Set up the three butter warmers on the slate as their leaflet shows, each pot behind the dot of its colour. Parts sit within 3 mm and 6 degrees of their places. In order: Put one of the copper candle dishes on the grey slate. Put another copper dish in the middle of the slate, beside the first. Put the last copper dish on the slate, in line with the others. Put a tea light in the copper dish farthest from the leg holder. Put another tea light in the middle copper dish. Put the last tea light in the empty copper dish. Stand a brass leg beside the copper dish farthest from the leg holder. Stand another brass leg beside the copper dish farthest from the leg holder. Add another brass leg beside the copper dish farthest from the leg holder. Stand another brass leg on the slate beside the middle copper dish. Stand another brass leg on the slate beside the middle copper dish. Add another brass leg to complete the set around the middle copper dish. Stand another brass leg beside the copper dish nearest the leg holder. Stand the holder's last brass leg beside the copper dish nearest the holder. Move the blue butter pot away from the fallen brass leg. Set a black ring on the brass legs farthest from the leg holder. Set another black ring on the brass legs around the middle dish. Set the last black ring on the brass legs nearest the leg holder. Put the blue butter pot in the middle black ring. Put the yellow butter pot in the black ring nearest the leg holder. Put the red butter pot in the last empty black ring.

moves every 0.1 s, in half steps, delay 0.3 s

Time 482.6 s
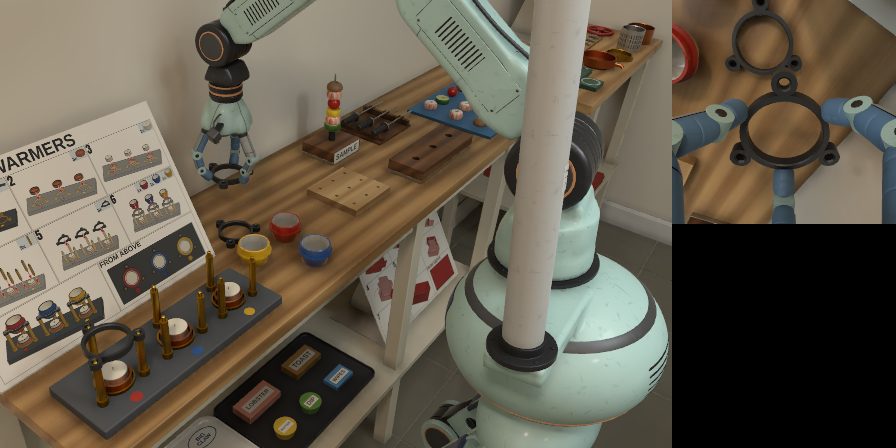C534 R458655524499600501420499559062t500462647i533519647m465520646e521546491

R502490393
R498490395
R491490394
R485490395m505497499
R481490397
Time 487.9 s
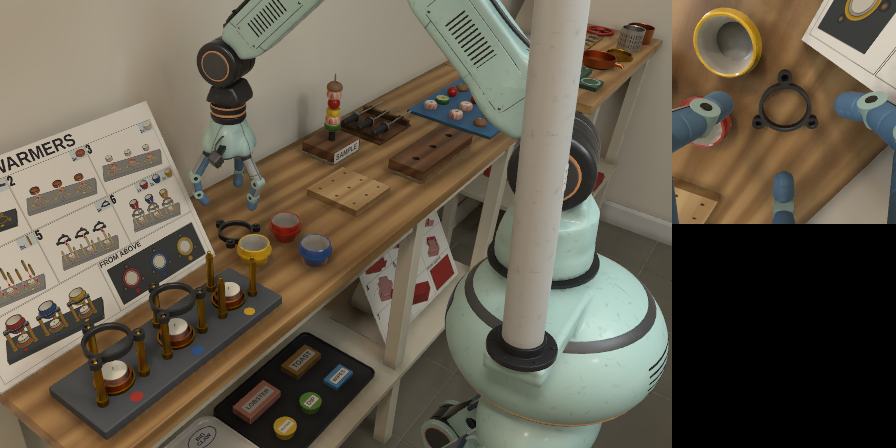C534 R461659508500600499420500559081t500451647i542525647m458524646e522540484

R500510500
hold
hold
R496522499
R493544499
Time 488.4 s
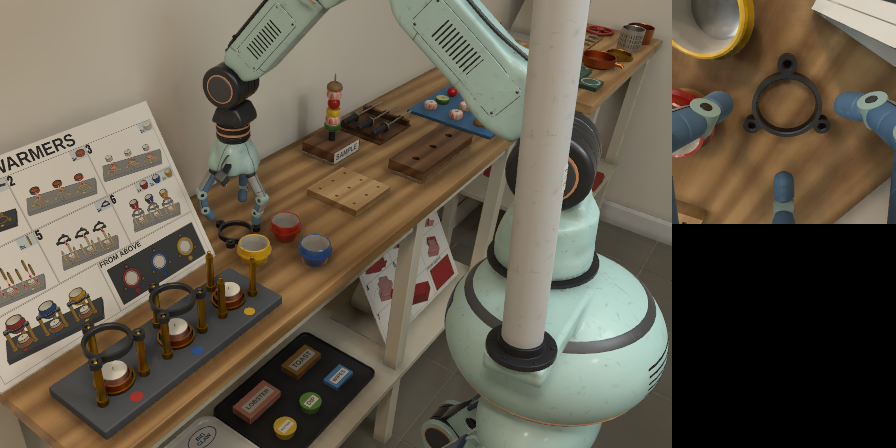C534 R462670513500600500419500559081t500451647i542525647m458524646e518547488

R496552499
R500546500
R502528501
hold
hold
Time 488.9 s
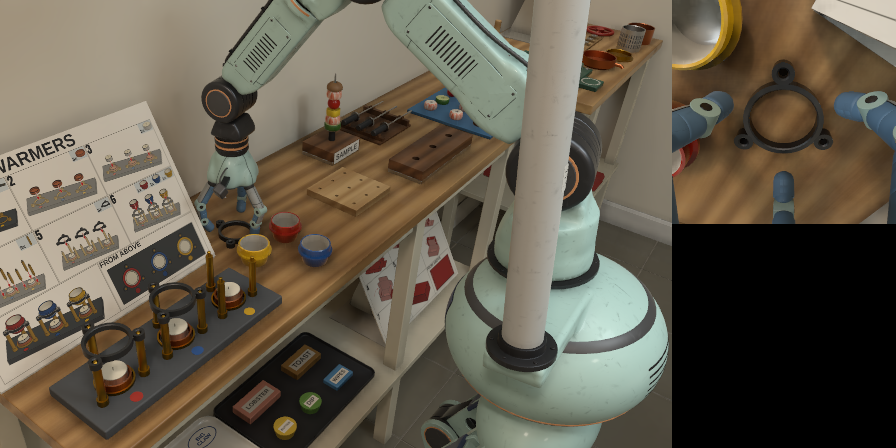C534 R461677513500600500419500559081t500451647i542525647m458524646e515551489

Rt500506500i495497500m505497500
Rt500502500i498499500m503499500
R501502498t500505499i492496499m508496499
Rt500510499i487492498m513493498
Rt500512498i484491497m515491497
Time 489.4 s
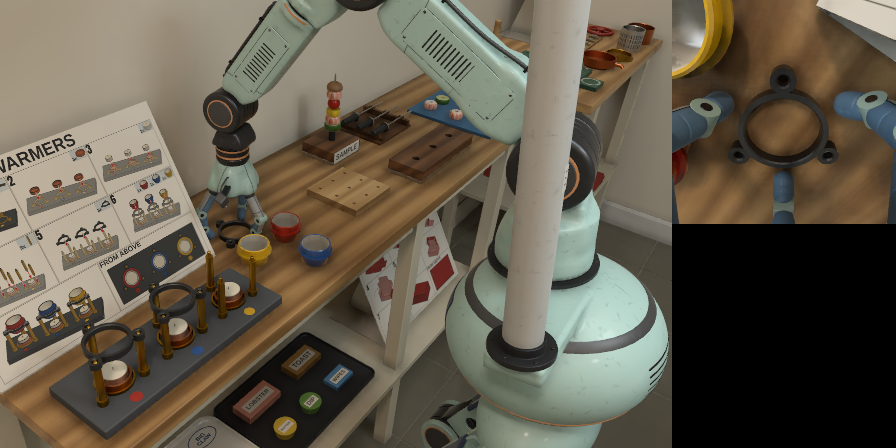C534 R461680513500600500419500559080t500453647i542524647m458524646e513553490

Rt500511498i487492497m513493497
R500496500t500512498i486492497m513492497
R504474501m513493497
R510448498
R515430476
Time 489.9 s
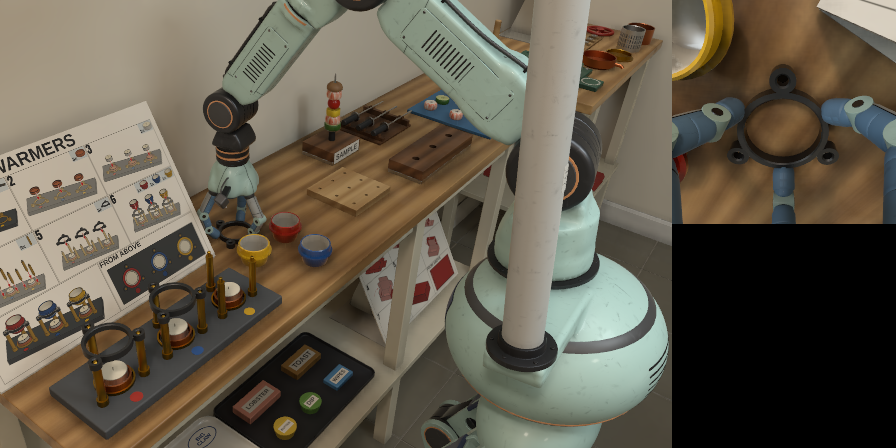C534 R461681513500600500419500559061t500460646i533519646m467519645e513553490

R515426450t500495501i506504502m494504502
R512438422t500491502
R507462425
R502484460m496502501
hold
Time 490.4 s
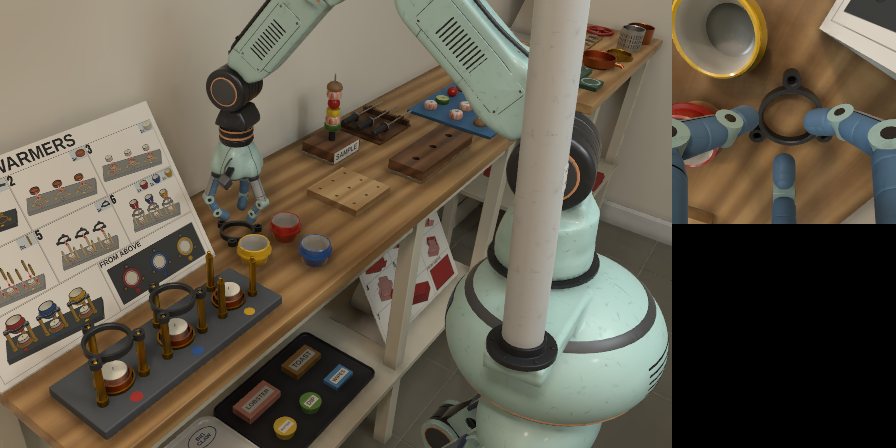C534 R464667508500600500419500559040t500469645i523513644m477514644e520543485

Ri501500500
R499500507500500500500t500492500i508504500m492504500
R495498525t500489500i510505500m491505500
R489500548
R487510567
